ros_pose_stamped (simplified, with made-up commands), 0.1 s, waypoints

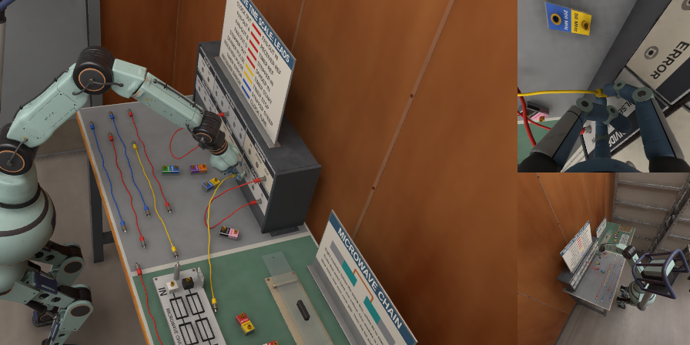R 603 -165 103, 48 2 -88, 88 2 48, 17, tips 0 28 101, 11 1 142, -11 1 143. Base. Camera -18 -1400 1418, 36 64 -68, 92 -36 16
pose: {position: {x: 0.6030, y: -0.1651, z: 0.1033}, orientation: {x: 0.676, y: 0.694, z: 0.180, w: 0.170}}
gripper: {position: 0.0168}
thumb: {thumb_x: 0.0000, thumb_y: 0.0278, thumb_z: 0.1007}
index: {index_x: 0.0106, index_y: 0.0013, index_z: 0.1423}
middle: {middle_x: -0.0106, middle_y: 0.0011, middle_z: 0.1430}
base: {forward: 0.0000, left: 0.0000, turn_left: 0.000}

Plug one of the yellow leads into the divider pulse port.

pose: {position: {x: 0.6072, y: -0.1641, z: 0.1037}, orientation: {x: 0.676, y: 0.696, z: 0.175, w: 0.168}}
gripper: {position: 0.0137}
index: {index_x: -0.0088, index_y: -0.0009, index_z: 0.1309}
middle: {middle_x: 0.0083, middle_y: -0.0015, middle_z: 0.1323}
base: {forward: 0.0003, left: 0.0000, turn_left: 0.000}
